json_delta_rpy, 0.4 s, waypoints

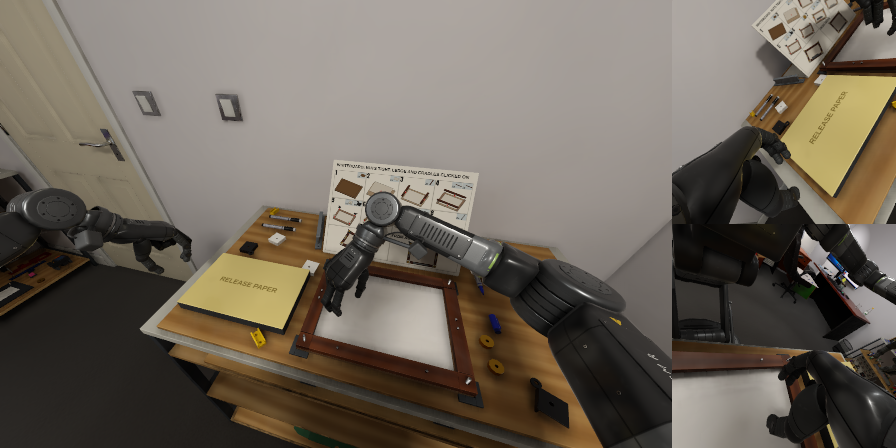R 446 -26 89, -1 0 -100, -61 79 0, 50, tips 15 15 124, 24 79 126, 6 80 126, -10 41 65, -22 39 59. L 522 398 135, 0 0 -100, -79 61 0, 40, tips 15 -19 124, 24 -74 126, 7 -74 126, -10 -40 66, -21 -39 60. Base. Head 0 30. Camera 137 2 530, 81 0 -59, 0 -100 0

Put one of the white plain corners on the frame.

{"right": {"position": {"x": 81.2, "y": 50.1, "z": 0.1}, "rotation": {"roll": 0.0, "pitch": -0.6, "yaw": -28.9}, "thumb": {"thumb_x": -0.4, "thumb_y": 0.1, "thumb_z": 0.0}, "index": {"index_x": 0.0, "index_y": -0.3, "index_z": 0.0}, "middle": {"middle_x": 0.0, "middle_y": -0.4, "middle_z": 0.0}, "ring": {"ring_x": 0.0, "ring_y": 0.0, "ring_z": 0.1}, "little": {"little_x": 0.4, "little_y": 0.1, "little_z": -0.8}}, "left": {"position": {"x": -0.2, "y": 0.1, "z": 0.2}, "rotation": {"roll": 0.1, "pitch": 0.0, "yaw": 0.0}, "grip": 0.41, "thumb": {"thumb_x": -0.2, "thumb_y": 0.2, "thumb_z": 0.0}, "index": {"index_x": -0.1, "index_y": 0.5, "index_z": 0.0}, "middle": {"middle_x": 0.0, "middle_y": -0.2, "middle_z": 0.0}, "ring": {"ring_x": -0.1, "ring_y": 0.0, "ring_z": -0.3}, "little": {"little_x": 0.3, "little_y": 0.0, "little_z": 0.1}}, "head": {"pan": -0.1, "tilt": 0.0}}
